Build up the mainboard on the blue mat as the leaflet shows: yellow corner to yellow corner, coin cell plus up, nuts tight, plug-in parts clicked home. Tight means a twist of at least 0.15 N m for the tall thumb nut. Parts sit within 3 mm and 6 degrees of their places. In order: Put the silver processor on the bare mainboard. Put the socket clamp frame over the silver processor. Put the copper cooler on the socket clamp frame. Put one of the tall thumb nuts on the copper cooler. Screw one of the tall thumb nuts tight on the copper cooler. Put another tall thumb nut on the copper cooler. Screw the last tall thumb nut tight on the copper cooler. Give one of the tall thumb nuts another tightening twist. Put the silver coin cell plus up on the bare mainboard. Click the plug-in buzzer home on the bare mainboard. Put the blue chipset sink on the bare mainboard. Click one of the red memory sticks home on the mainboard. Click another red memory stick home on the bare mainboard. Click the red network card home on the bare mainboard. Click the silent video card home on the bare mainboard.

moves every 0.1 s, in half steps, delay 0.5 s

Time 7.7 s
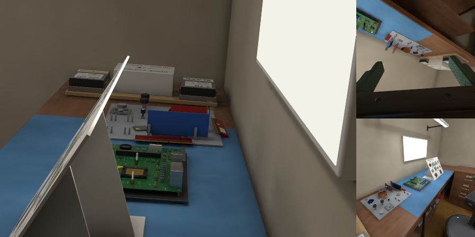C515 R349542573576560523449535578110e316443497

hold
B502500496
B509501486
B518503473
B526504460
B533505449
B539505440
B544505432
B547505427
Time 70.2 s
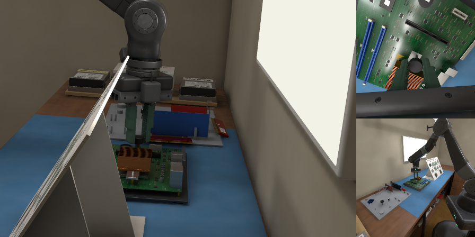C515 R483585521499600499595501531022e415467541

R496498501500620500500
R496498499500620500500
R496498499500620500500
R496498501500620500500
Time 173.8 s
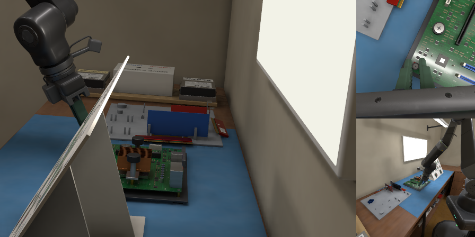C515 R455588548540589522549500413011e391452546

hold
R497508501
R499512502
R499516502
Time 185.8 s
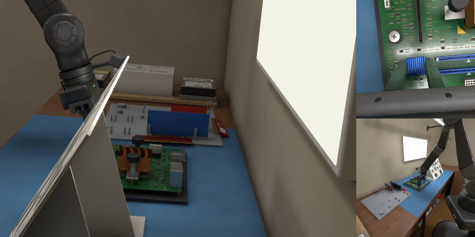C515 R463592536534594499499500400031e400456549

R500520500
R500520500
hold
hold
R500508500
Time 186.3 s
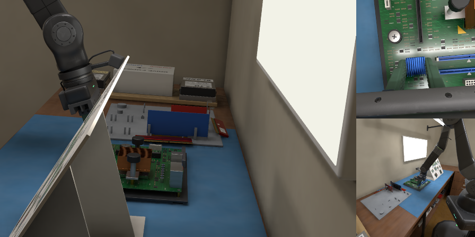C515 R463592536535594499499500400031e400457549

R497498501
R497496501501500503500
hold
hold
hold
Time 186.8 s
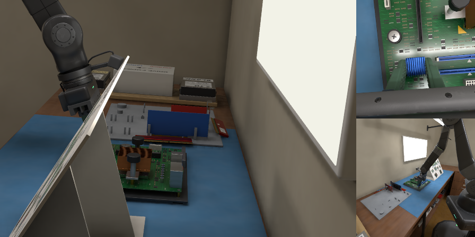C515 R463593536535594499499500400031e400457549

R499496502500500500510
R499496502500500500506
hold
R497496501
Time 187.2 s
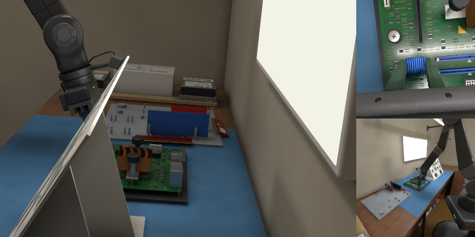C515 R463593536534594500499500400031e400457549

hold
hold
R497488501
R499468502499500502500
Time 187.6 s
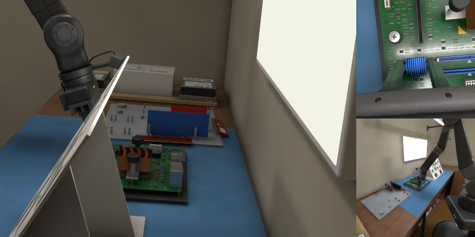C515 R463592537534594500499500400041e400457549

R506462519500500506500
R517474544500498513500
R529488569500496519503
R540496592498496525500
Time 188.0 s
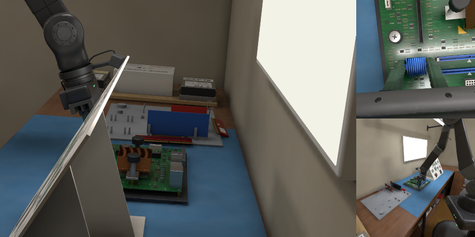C515 R463591537534594500499500400037e399456549

R545500604499496529500
R544504606500496530500
R539506591502496524500
R527508569500496517500
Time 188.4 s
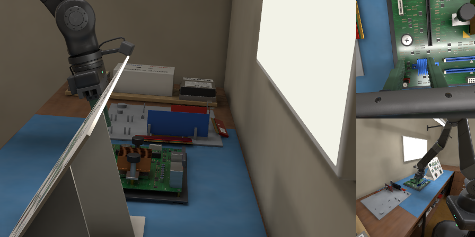C515 R467585545526597500500500400037e397455553

R515506541501498511500
R505502516
hold
hold
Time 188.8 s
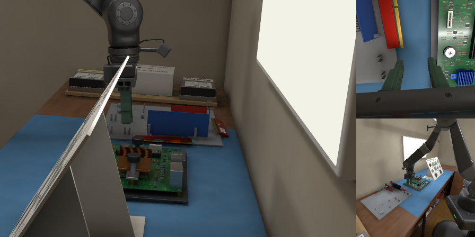C515 R477586567505600500503499400040e407463563

hold
R499528502
R501556503
R499558502
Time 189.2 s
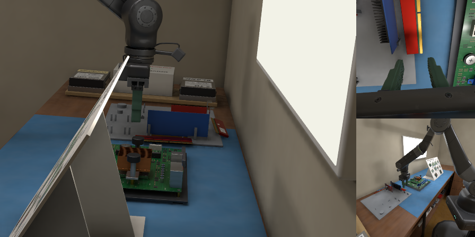C515 R479587572500600500504500400040e411466566

R498540499
R496520499
R498506499
hold
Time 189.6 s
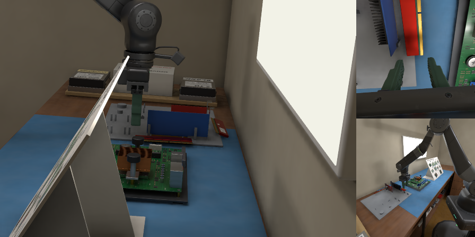C515 R479593573500600500504500400040e414469568

hold
R498498499500500500479
hold
hold
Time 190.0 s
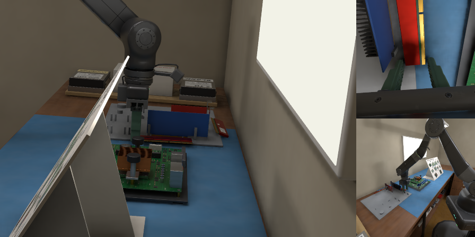C515 R479599573500600500504500400040e417472569

hold
hold
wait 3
R498472499
R497444501
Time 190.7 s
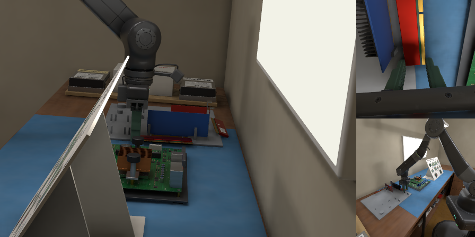C515 R479599573500600500504500400033e417472569

R496418501499492502500
R493406502501482504500
R487408506501458509500
R480422508502436511500
R478444509504424514500
R476462509506418515500
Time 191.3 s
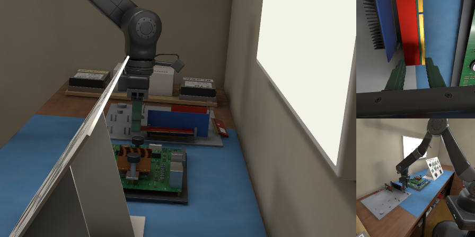C515 R479589573500600500506500400033e412467567

R476486509509416516500
R476504509512418515500
R476524509514418515500
R476540509514420515500
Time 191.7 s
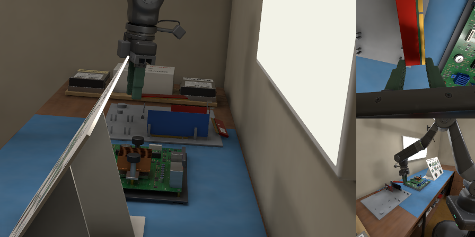C515 R476572574492600500547504412033e404461565

R478562509514430513500
R481578506514444509500
R489576502509466505500
R495562502506486502500
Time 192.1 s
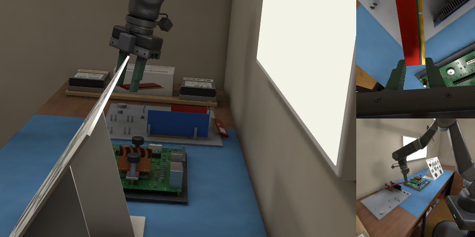C515 R471573576481598499589517457033e406463566

R497544501502496501500
R498530499
R498516499
hold
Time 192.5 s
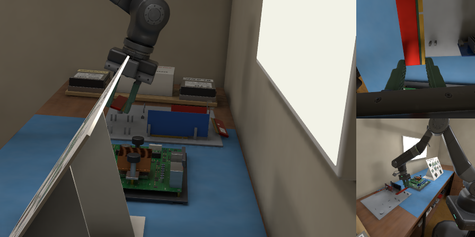C515 R467588578473596499596527499033e414470570

hold
R498500499500500500515
hold
hold
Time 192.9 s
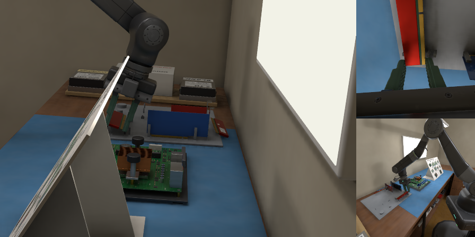C515 R467595578473596499596527501033e418473571

hold
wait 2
R497492501501500490500
R497482501500500475500
R497472503501500466500
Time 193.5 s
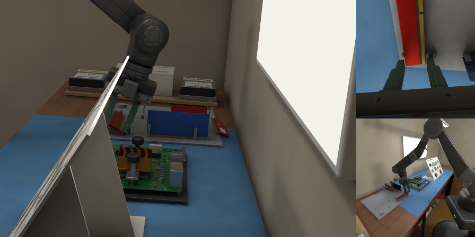C515 R467596578473596499596527501048e418473571

R499472508502500465500
R503480522501500473500
R505492546500500487500
R508502562
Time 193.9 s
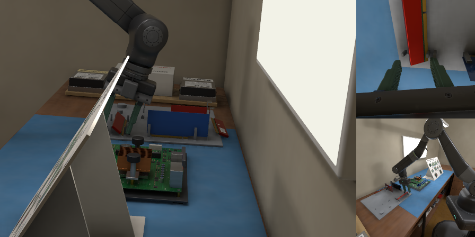C515 R467595578478598499598522501048e414470571

R510508565
R507516549
R502528526
R499526508
